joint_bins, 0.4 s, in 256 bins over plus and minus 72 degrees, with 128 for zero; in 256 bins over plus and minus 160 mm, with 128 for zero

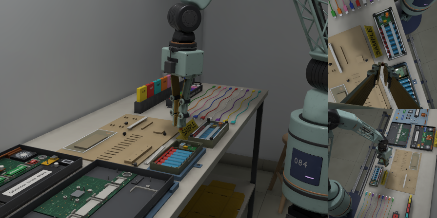R joints 21 24 124 -3 32 162, 582 -224 906, -1 -3 -100, 0 100 -3, 10. Torso joints 15. Base. Camera 1403 696 1299, -61 -74 -28, -78 63 2

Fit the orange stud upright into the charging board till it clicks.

116 128 128 128 129 124 0 128 128 128 128
